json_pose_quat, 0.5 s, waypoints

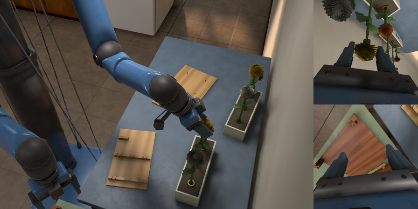R 441 -216 210, 7 0 -100, 20 98 1, 94. L 627 209 294, 36 45 -82, -78 62 0, 53. Base. Camera 905 -324 1048, -44 50 -75, 75 66 0
{"right": {"position": [0.441, -0.216, 0.210], "rotation": [0.035, 0.100, 0.994, 0.004], "gripper": 0.094}, "left": {"position": [0.627, 0.209, 0.294], "rotation": [0.273, -0.415, 0.858, 0.131], "gripper": 0.053}, "base": [0.000, 0.000, 0.000]}

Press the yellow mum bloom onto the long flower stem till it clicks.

{"left": {"position": [0.627, 0.209, 0.270], "gripper": 0.046}}
